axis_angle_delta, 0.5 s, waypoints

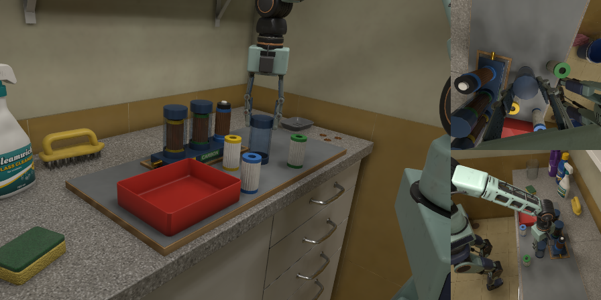R 401 -355 1005, -1 0 -100, -100 -9 1, 56. Base. Camera 244 553 1268, 25 -90 -36, -95 -29 7

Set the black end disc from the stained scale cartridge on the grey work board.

position: 0.1 0.0 -0.3; rotation: 0.51 0.57 0.65 0.2; gripper: 7.2
base: 0.0 0.0 0.0
